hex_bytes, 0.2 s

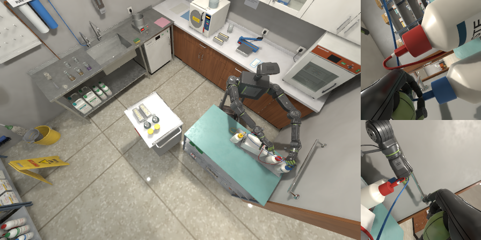R 808 1270 247, 8 72 -69, 68 -54 -49, 71, tips 15 -12 123, 16 105 124, 6 43 74, -10 40 66, -21 39 60. L 1028 1303 100, 19 14 -97, 97 13 21, 0, tips 17 -37 107, 19 -53 108, 6 -45 63, -11 -43 56, -22 -42 51. Base. Camera 1513, 0 91 40, 100 -1 0

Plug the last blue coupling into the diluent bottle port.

7FB8037FD80080080042F8008008008008008008008008008008008008008008007FB8007FC800800800FFF8038068078027FC8008008008008008008007F97FD7EC800800800
